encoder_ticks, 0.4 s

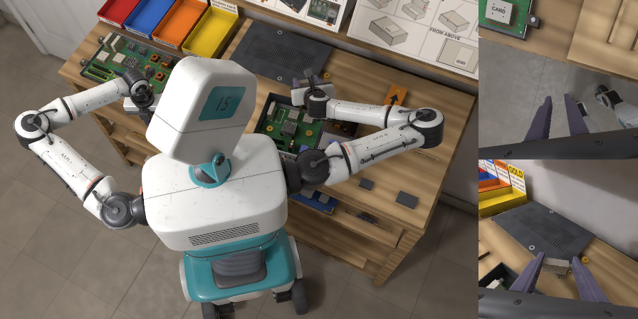R joints 102 85 -124 137 -161 56 84, 482 -342 105, 79 -7 -61, -8 -100 1, 58. L joints 111 40 -113 111 -78 76 51, 421 170 107, -1 0 -100, -25 -97 0, 26. Torso joints 379. Base. Camera -433 -78 1448, 45 1 -89, -18 -98 -10
3204,3010,635,3610,212,2689,3005,58,3309,2507,760,3308,1162,2914,2628,26,379,0,0,2048

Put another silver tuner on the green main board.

3195,3092,649,3653,285,2527,2785,48,3309,2507,760,3308,1161,2914,2628,26,379,0,0,2048
